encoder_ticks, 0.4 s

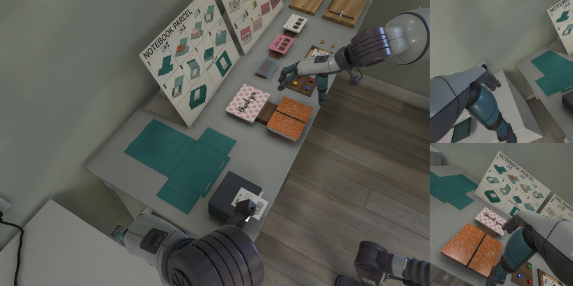R joints 106 85 -65 135 61 -71 56, 609 -355 118, 3 0 -100, 100 -4 3, 119, tips 21 -14 152, 30 130 154, 6 130 154. L joints 92 44 -19 118 53 -114 35, 713 299 262, 0 0 -100, -100 0 0, 119, tips 21 13 152, 30 -130 154, 6 -130 154. Torso joints 286. Base. Camera 575 375 836, 24 -49 -84, -89 -45 1
3249,3011,1305,3582,2737,1237,2689,119,21,-14,152,30,130,154,6,130,154,3094,2548,1834,3386,2645,753,2448,119,21,13,152,30,-130,154,6,-130,154,286,0,0,2048

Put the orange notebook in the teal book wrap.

3295,3011,1257,3582,2744,1220,2703,119,21,-14,152,30,130,154,6,130,155,3093,2548,1834,3386,2645,754,2448,119,21,13,152,30,-130,154,6,-130,154,287,0,0,2048
